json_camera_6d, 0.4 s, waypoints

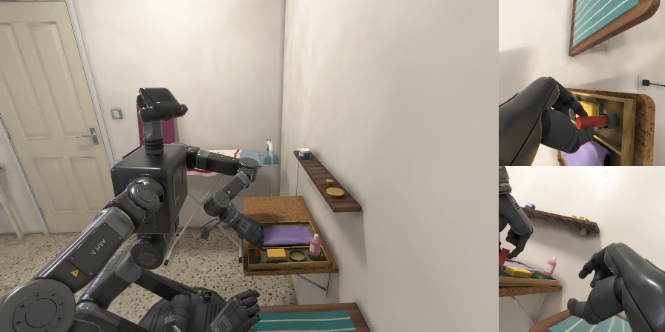R 5 371 601, 58 20 79, 47 -88 -12, 21, tips 15 22 124, 15 72 125, 6 43 74, -10 40 66, -21 39 60. L 30 293 816, 38 66 64, -73 -21 65, 5, tips 16 -32 124, 16 -59 125, 7 -45 63, -10 -43 56, -22 -41 51. Base. Camera 643, -2 -93 -36
{"right": {"position": [0.005, 0.371, 0.601], "rotation": [-0.666, -0.438, 0.603, 0.469, -0.875, -0.119], "gripper": 0.021, "thumb": [0.015, 0.022, 0.124], "index": [0.015, 0.072, 0.125], "middle": [0.006, 0.043, 0.074], "ring": [-0.010, 0.040, 0.066], "little": [-0.021, 0.039, 0.060]}, "left": {"position": [0.030, 0.293, 0.816], "rotation": [-0.570, 0.717, -0.401, -0.728, -0.214, 0.652], "gripper": 0.005, "thumb": [0.016, -0.032, 0.124], "index": [0.016, -0.059, 0.125], "middle": [0.007, -0.045, 0.063], "ring": [-0.010, -0.043, 0.056], "little": [-0.022, -0.041, 0.051]}, "base": [0.000, 0.000, 0.000]}

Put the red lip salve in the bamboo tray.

{"right": {"position": [0.005, 0.371, 0.601], "rotation": [-0.666, -0.438, 0.604, 0.468, -0.876, -0.119], "gripper": 0.021, "thumb": [0.015, 0.021, 0.124], "index": [0.015, 0.072, 0.125], "middle": [0.006, 0.043, 0.074], "ring": [-0.010, 0.040, 0.065], "little": [-0.021, 0.039, 0.060]}, "left": {"position": [0.029, 0.299, 0.818], "rotation": [-0.569, 0.718, -0.400, -0.727, -0.213, 0.653], "gripper": 0.007, "thumb": [0.016, -0.031, 0.124], "index": [0.016, -0.060, 0.125], "middle": [0.007, -0.044, 0.063], "ring": [-0.010, -0.043, 0.056], "little": [-0.021, -0.041, 0.051]}, "base": [0.000, 0.000, 0.000]}
